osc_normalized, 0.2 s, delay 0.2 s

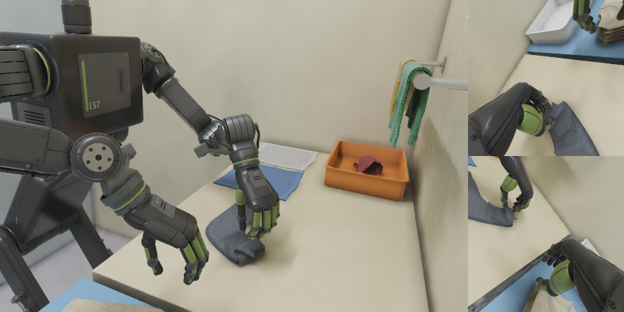R 456 -257 929, 1 0 -100, 89 45 1, 34, tips 15 22 124, 21 71 125, 4 71 126, -12 72 121, -27 73 109. L 503 -34 890, -10 5 -99, -84 53 11, 16, tips 15 -31 124, 21 -62 125, 4 -62 125, -13 -63 122, -27 -65 109. Base. Camera 712 -644 1293, -36 87 -34, 92 40 5

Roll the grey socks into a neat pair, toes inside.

[0.002, -0.003, -0.002, 0.000, 0.000, 0.000, 0.28, 0.000, 0.000, 0.000, 0.000, 0.000, 0.000, 0.000, 0.000, 0.000, 0.000, 0.000, 0.000, 0.000, 0.000, 0.000, 0.009, -0.004, -0.002, 0.000, 0.000, 0.000, 0.67, 0.000, 0.000, 0.000, 0.000, 0.000, 0.000, 0.000, 0.000, 0.000, 0.000, 0.000, 0.000, 0.000, 0.000, 0.000, 0.000, 0.000, 0.000]
